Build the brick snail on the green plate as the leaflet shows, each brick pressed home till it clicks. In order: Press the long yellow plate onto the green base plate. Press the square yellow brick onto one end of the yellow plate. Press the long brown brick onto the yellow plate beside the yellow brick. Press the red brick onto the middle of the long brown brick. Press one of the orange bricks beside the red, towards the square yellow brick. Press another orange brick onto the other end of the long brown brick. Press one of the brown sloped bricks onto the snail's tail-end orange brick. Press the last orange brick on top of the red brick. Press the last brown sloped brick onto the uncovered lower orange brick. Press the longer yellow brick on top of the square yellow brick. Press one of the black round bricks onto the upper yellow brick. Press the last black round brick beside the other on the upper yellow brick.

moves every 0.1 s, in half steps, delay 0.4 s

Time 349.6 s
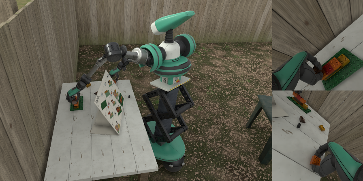C533 R464743654500600500402500482026t515523624i523563625m506564625r490543556l478542551e566685689 L397730557500600500599500511015t516472624i523452623m506432626r490460560l479460554e474619534

Lt500476492m500518493r500499498
Lt500475491l500499499
Lm499519492r500499499
L500496500t501474491r500498499
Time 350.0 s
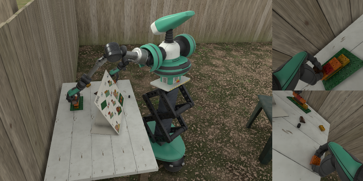C533 R464743654500600500402500482026t515523624i523563625m506564625r490543556l478542551e566685689 L397730557500600500599500511015t516472624i523452624m506432626r490459558l478459552e474619534

L501492501497502500500t502474490m499520491
L504492507492506500500t502473490
L506494511487510499500i499505498m499521491
L507498513482514499500e493490518
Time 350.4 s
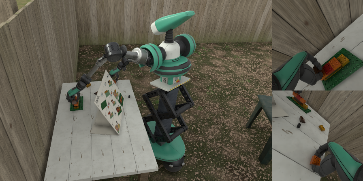C533 R464743654500600500402500482026t515523624i523563625m506564625r490543556l478542551e566685689 L398729557500600500599500511014t515471624i523453623m506432626r490458556l478458551e474619534

L507500513480516500500t502472489m499522490
L507502513483514500500i499504498
L506502511486512500500i499503499
L506504508489508500500
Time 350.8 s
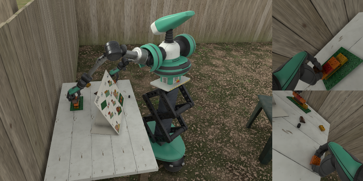C533 R464743654500600500402500482026t515523624i523563625m506564625r490543556l478542551e566685689 L399728558500600491600500504014t515471624i523453623m506432626r490457556l478458551e473617537

L503502506493504499500
L501502501497502500500
hold
L500500500
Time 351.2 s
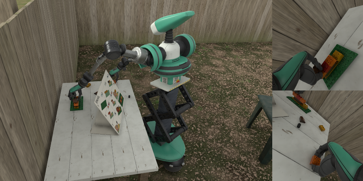C533 R464743654500600500402500482026t515523624i523563625m506564625r490543556l478542551e566685689 L400729560499598480600500495014t515471624i523453624m507431626r490457556l478458551e472617538

hold
Li501494501m498523489
hold
Li500494501
